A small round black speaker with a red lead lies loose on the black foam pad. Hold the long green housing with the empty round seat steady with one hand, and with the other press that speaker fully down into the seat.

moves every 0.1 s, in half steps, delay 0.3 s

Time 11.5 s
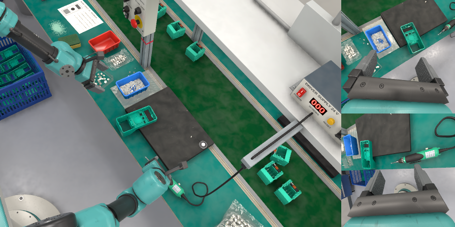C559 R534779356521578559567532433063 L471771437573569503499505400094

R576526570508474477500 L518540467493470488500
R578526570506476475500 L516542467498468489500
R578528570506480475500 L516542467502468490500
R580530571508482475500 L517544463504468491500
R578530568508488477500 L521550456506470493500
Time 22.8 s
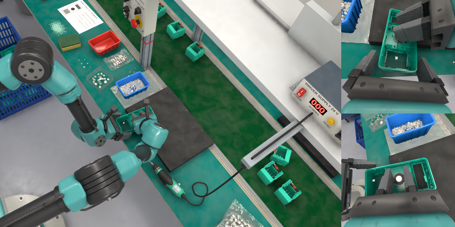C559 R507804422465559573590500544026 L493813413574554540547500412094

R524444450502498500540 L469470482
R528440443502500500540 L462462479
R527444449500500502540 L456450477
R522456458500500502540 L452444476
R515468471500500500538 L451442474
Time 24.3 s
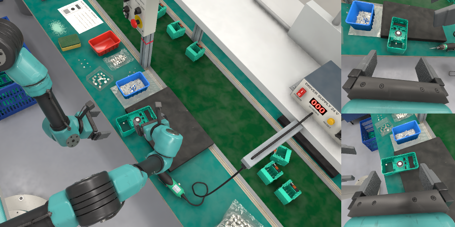C559 R516780403464559573590500544094 L473791402574554540547500412094

hold
hold
hold
hold
hold
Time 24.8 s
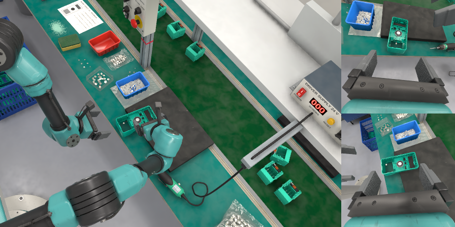C559 R516780403464559573590500544094 L473791402574554540547500412094

done
